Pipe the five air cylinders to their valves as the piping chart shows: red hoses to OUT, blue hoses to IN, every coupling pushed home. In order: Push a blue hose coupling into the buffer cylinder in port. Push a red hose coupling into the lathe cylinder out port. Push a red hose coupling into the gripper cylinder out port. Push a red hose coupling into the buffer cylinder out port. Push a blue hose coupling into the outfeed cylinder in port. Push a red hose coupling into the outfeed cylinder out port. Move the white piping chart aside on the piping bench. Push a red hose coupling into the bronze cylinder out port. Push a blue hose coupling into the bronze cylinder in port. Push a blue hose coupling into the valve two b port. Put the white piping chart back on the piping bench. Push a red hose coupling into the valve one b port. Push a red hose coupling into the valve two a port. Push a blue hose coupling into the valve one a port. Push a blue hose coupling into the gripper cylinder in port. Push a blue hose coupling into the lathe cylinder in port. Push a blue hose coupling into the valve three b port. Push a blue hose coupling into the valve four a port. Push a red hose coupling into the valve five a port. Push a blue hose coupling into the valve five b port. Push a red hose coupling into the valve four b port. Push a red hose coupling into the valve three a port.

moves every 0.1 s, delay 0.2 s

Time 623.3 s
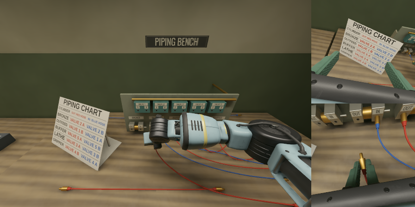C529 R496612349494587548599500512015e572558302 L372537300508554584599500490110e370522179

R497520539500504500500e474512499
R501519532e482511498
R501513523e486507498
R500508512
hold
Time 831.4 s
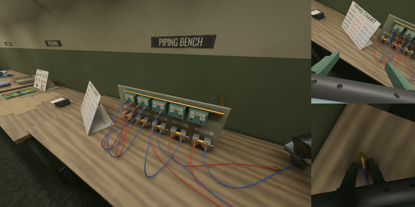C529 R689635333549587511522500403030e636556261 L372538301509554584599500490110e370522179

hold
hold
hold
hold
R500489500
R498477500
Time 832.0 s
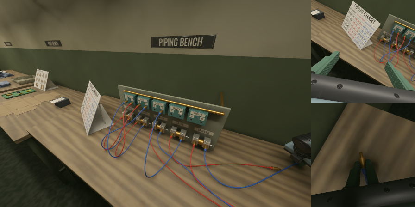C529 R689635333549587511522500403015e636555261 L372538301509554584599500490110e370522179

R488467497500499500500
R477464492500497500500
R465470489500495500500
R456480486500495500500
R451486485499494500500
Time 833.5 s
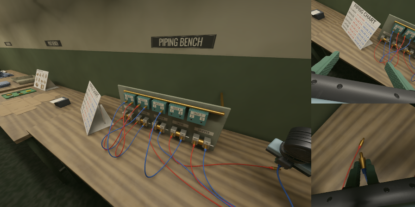C529 R626606313544586525549500413015e645548236 L372538301509554584599500490110e370522179

R450490485499494501500
R450489486499494500500
R449489487499494500500
R448489490499493501500e485482537
R448488495500493501500
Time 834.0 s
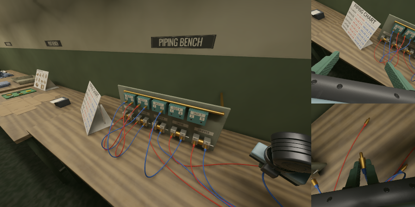C529 R599599305541586529559500419015e642543248 L372538301508554584599500490110e370522180

R448488500500493500500
R448488505499493500500
R449489511499493501500e463481544
R450489517500493501500e462481539
R452488522500493501500
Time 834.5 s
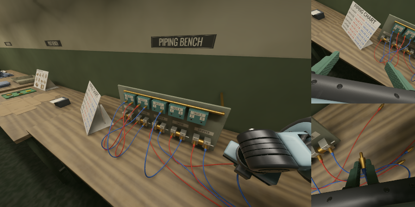C529 R571593306537587534569500427015e626533273 L372538301508554584599500490110e370522179

R454489525500493500500
R457490528500493500500
R458490531500493501500
R458490532500493501500e464494519
R458490531500493500500e462493517
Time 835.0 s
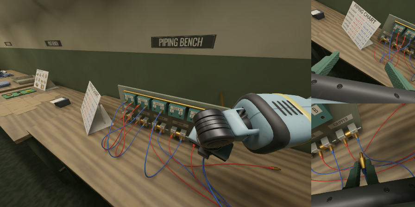C529 R546587320532587538577499437015e604527289 L372538301508554583599500490110e370522179

R458489531501493500500e461495515
R458489532501494501500e463495512
R459491532501494501500
R460491533501493500500
R467495538500493500500
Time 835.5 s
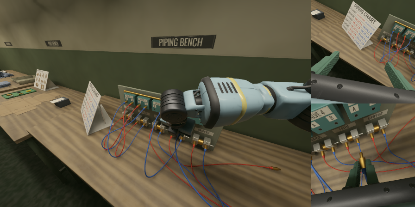C529 R523581337527587542584500446015e583525297 L372538301508554584599500490110e370522180

R476500543500494501500
R494507543
R510513540e495509503
R516513532e501508502
R513509523
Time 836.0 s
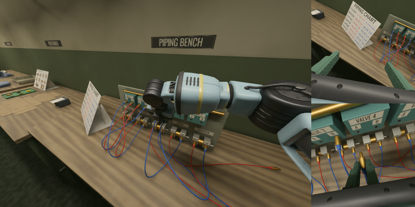C529 R514583359523587543588500453015e570530301 L372538301509554583599500490110e370522180

R508505512
hold
hold
hold
hold
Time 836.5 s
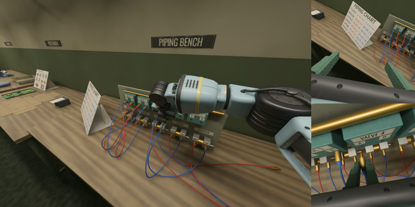C529 R517585365523587544588500453015e571532301 L372538301509554584599500490110e370522180

hold
hold
hold
hold
hold
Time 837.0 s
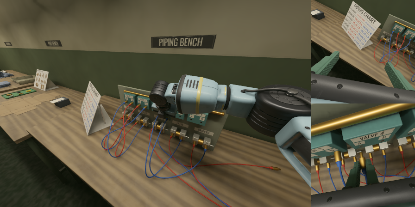C529 R517585365523587544588500453015e571532301 L372538301509554584599500490110e370522180

R501500501
R503499502
R504498502
R504498503
R504499503
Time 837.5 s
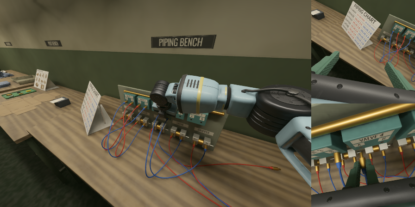C529 R518585365523587544588500453015e571532301 L372538301509554584599500490110e370522180

R503500504
R502500505
R502500505
R502500505
R503500505
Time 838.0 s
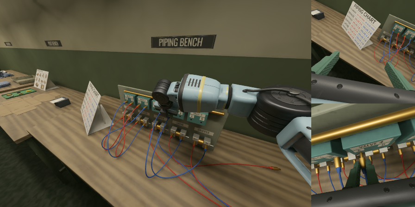C529 R520585368523587543588500453015e572532301 L372538301509554584599500490110e370522180

R503500506
R504500507
R505500508
R504500508
R505501510502500499500
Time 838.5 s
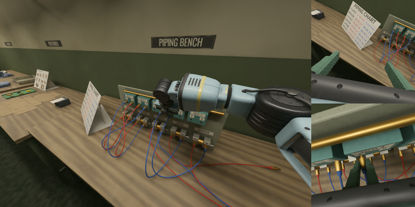C529 R521584369523588543588500453015e572533302 L372538301509554584599500490110e370522180

R506501511
R507501513
R508501514
R505501510
R504500508
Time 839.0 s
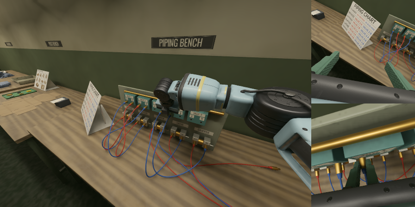C529 R522585371523588542589499454015e571533302 L372538301509554584599500490110e370522180

hold
hold
R504500508502500500500
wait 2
R503500505
R501500502502500500519
hold
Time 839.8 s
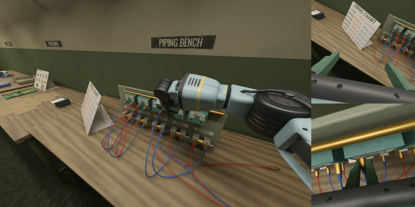C529 R522585371523588543589499454015e571533302 L372538301509554584599500490110e370522180

R499501500
hold
hold
hold
R500499499
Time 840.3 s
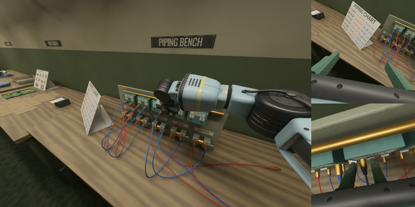C529 R521585371523587544589500454034e572533302 L372538301509554584599500490110e370522180

R498492496
R495483491
R491476483e499482496
R487473475
R483477468
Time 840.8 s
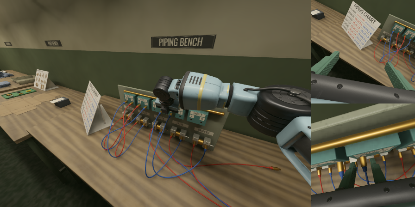C529 R520580368523587544589500454034e572529300 L372538301509554584599500490110e370522179

R480485463
R479491461
R479494460e493489497
R480495460e490489497
R480495460e490490497
